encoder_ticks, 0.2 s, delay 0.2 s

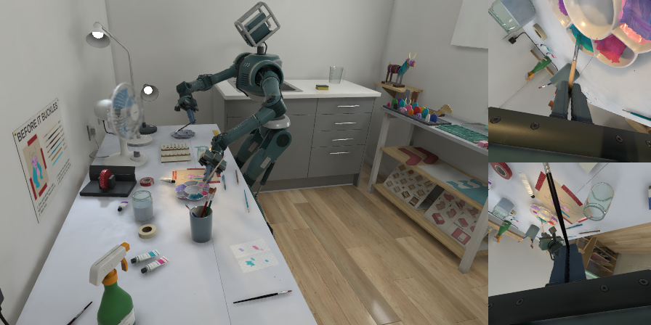R joints 71 -12 -74 57 -83 56 -88, 450 275 205, -14 76 -63, -63 -56 -53, 3. L joints 31 77 -64 83 3 -62 -25, 433 699 87, 38 84 -40, -81 9 -58, 7. Torso joints 369. Base. Camera 572 1831 685, -23 -88 -42, -97 23 3
2859,1912,1211,2697,1099,2687,1048,3,2402,2925,1322,2989,2079,1343,1767,7,369,0,0,2048

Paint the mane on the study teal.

2859,1913,1211,2697,1099,2687,1049,0,2394,2949,1332,3167,2086,1186,1774,0,369,0,0,2048
